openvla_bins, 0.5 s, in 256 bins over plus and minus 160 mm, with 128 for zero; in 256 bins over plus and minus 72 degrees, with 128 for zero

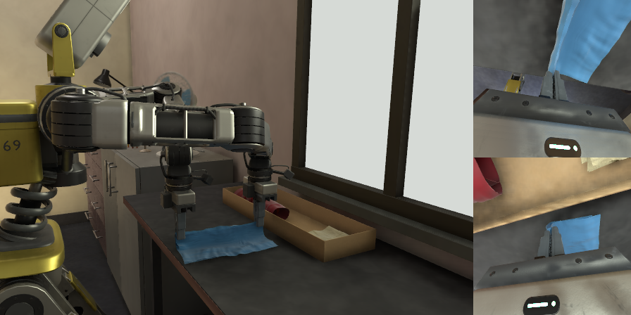R 62 180 1092, -1 98 18, 44 17 -88, 2. L -144 195 994, -1 98 18, 43 17 -89, 2. Base. Camera 414, 1 -98 -18

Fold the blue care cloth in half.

118 135 150 128 128 128 0 118 135 150 128 128 128 0 128 128 128
